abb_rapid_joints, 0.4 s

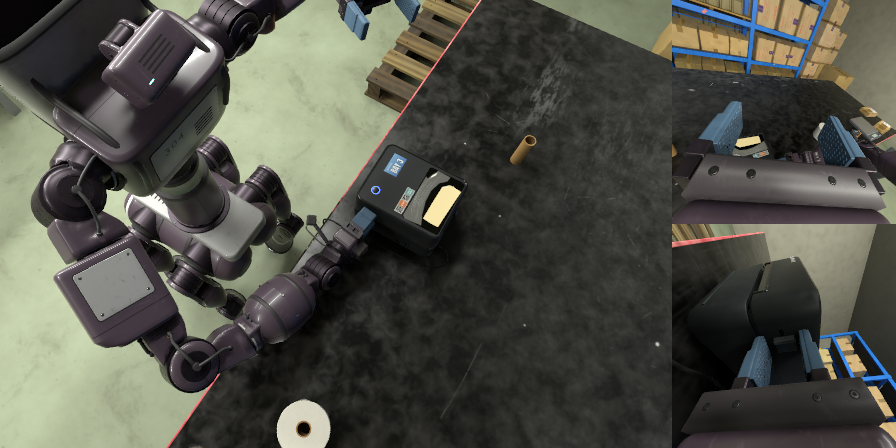R joints 67 35 -80 95 -141 -16 -70, 554 128 102, 11 99 0, 0 0 100, 37. L joints 15 83 45 143 74 -51 -131, 462 291 543, 89 -46 -7, -45 -89 12, 94. Torso joints 200. Camera 721 -280 1140, -20 32 -93, 84 54 0
T_ROB_R: MoveAbsJ [67.3,34.6,-80.1,95.1,-141.1,-16.3,-69.8], vmax, fine, tool0;
T_ROB_R: g_MoveTo 36.5;
T_ROB_L: MoveAbsJ [15.1,82.9,44.9,143.1,73.7,-50.9,-131.2], vmax, fine, tool0;
T_ROB_L: g_MoveTo 94.0;
Set_torso [200.2];

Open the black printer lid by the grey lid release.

T_ROB_R: MoveAbsJ [66.8,34.2,-79.4,95.0,-141.0,-15.6,-70.4], vmax, fine, tool0;
T_ROB_R: g_MoveTo 0.0;
T_ROB_L: MoveAbsJ [15.0,82.8,44.9,143.0,73.8,-50.8,-131.5], vmax, fine, tool0;
